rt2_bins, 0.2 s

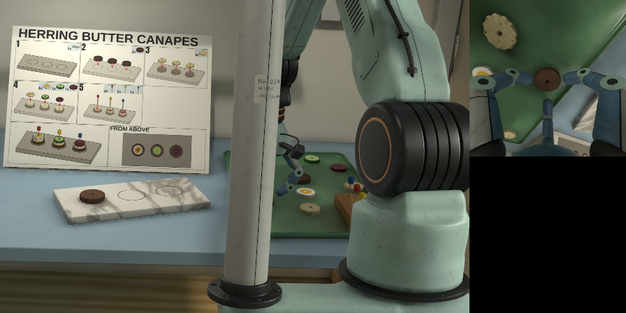R 455 113 25, 0 -1 -100, -3 100 -1, 53, tips 0 -34 135, 30 17 135, -30 18 135. Base. Camera -916 326 604, 93 -11 -34, -9 -99 7

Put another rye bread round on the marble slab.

0 127 127 124 128 128 128 160 128 128 128 128 128 128 128 128 128 128 128 128
